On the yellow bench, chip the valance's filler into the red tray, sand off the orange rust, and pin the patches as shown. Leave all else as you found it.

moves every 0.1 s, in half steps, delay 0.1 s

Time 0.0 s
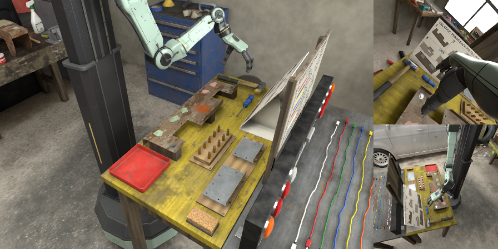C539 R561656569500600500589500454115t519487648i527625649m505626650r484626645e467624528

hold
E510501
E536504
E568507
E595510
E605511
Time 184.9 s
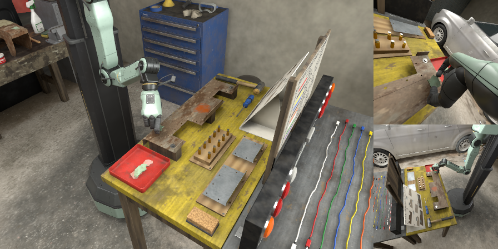C539 R466680472500600500504500400019t523529629i523582630m508553577r487551567e403661554

R499492470500478500500
R487496466500472500500
R481496460500468500500
R479498456500464500500
R479500456499464498500
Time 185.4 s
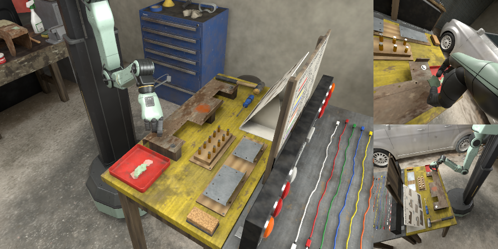C539 R465678463500600501525501403019t523529629i523582630m508553577r487551567e407661550

R479500459499466498500
R479500459497466499500
R478500457498464501500
R480500458500464500500
R483500463500466500500
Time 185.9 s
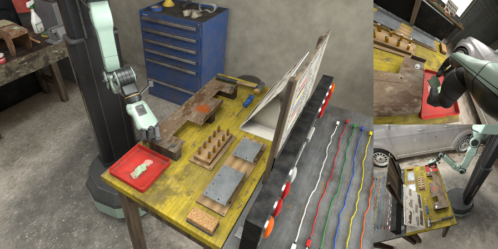C539 R459678451500600500557500418019t523529629i523582630m508553577r487551567e409661543

R484502468500466500500
R484504472500464500500
R488512475500466500500
R487542473500480500500
R486570471
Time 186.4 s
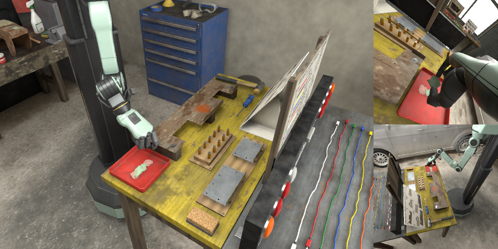C539 R455679442500600500582500442019t523529629i523582630m508553577r487551567e410659531

R491580484
R498576497
R501558502
R501538502
R501520502
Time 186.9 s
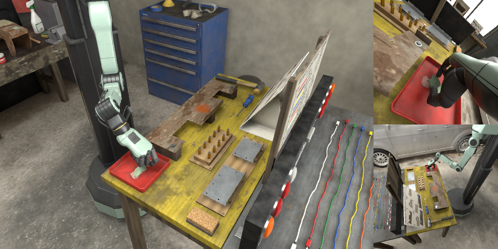C539 R453698438500600501583500445019t523529629i523582630m508553577r487551567e409659533

hold
hold
hold
hold
hold
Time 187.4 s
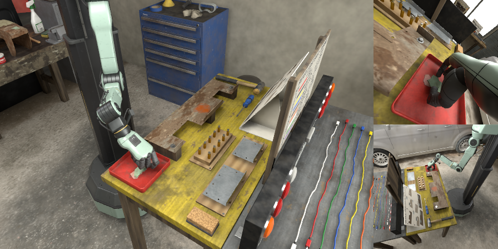C539 R453701438500600500583500444019t523529629i523582630m508553577r487551567e409659534

Ri500495499m500501499r500501500
Rt500502499i500498499
Rt500499500i500500499m500499500r500499500
Ri500501499m500499501r500499500
Rt500498500i500501500
